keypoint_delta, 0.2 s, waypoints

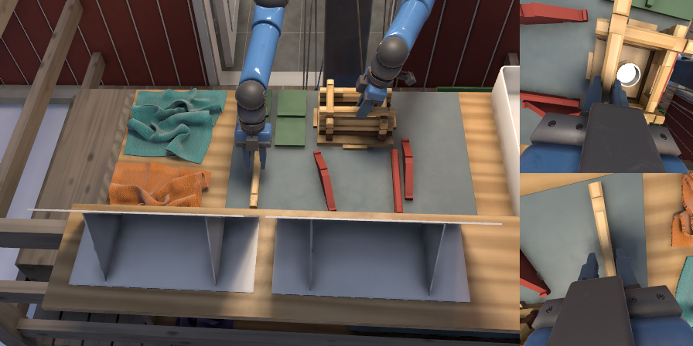R -104 1290 923, -2 97 -26, -100 0 8, 32. L 198 1223 1043, -26 96 2, 7 0 100, 19. Base. Camera 1366, -6 82 57, 100 7 0

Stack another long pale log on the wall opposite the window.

R500510500500501500500501500 L501505501498499481501499519 B500500500
